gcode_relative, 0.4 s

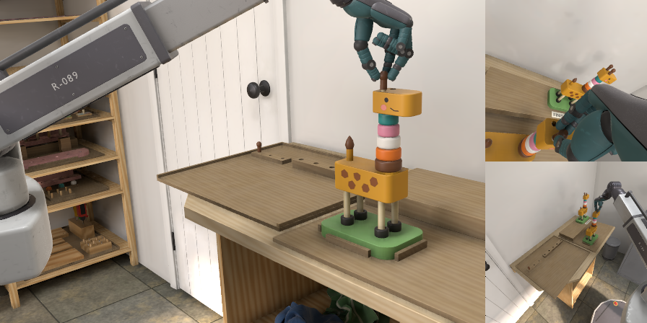R 678 -256 318, 0 0 -100, 97 -26 0, 7, tips 15 35 121, 23 55 121, 6 58 123, -8 29 64, -17 31 56. Base. Camera 102 -1016 447, 37 89 -27, 91 -40 -6

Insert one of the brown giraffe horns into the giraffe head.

G91 G1 X0.0 Y0.0 Z-0.9 A0.0 B0.0 C0.0 S10.1
M100 (thumb) 1.0 -6.2 0.5
M100 (index) 0.2 3.2 0.1
M100 (middle) 0.8 5.2 1.2
M100 (ring) 0.3 0.0 0.8
M100 (little) -0.2 -0.3 -0.7
